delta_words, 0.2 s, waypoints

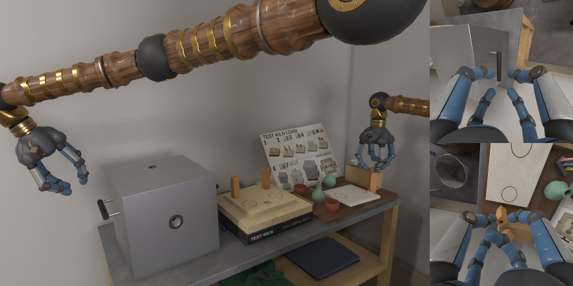R 675 465 1216, 0 100 0, 11 0 99, 0, tips 0 -27 179, 32 0 179, 0 -24 132, -32 0 179. L -423 301 781, 40 89 22, -20 32 -93, 47, tips 0 34 179, 34 0 178, 0 -34 178, -34 0 178. Base. Camera 600, -1 26 97, 100 5 0

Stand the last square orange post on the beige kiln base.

R left 1 down 21 tipaway 0t500500500i500500500m500500501r500500500 L right 0 open 1i500500500m500500500r500500500 B500500500
